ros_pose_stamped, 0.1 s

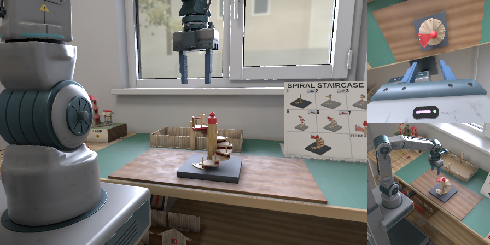R 370 -174 279, 0 0 -100, -14 -99 0, 56. Base. Camera -253 -333 272, 94 29 -17, 29 -96 -1
pose: {position: {x: 0.3697, y: -0.1736, z: 0.2789}, orientation: {x: -0.998, y: 0.070, z: -0.001, w: 0.001}}
gripper: {position: 0.0558}
base: {forward: 0.0000, left: 0.0000, turn_left: 0.000}

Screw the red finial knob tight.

finished: true
